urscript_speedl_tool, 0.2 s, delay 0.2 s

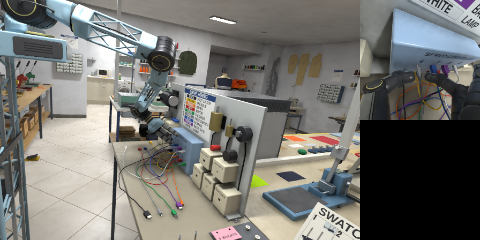R -7 434 1199, 77 63 -10, 20 -39 -90, 20, tips 0 -23 158, 30 124 157, 0 20 160, -30 123 159. Base. Camera 565, 3 24 97, 99 -11 0

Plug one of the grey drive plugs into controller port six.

speedl(in_tool([-0.012, 0.003, 0.002, 0.03, -0.13, 0.00]), a=5)
rq_move(222)
set_thumb([0.000, 0.000, 0.000])
set_index([0.000, 0.000, 0.000])
set_middle([0.000, 0.000, 0.000])
set_ring([0.000, 0.000, 0.000])
set_base([0.000, 0.000, 0.00])
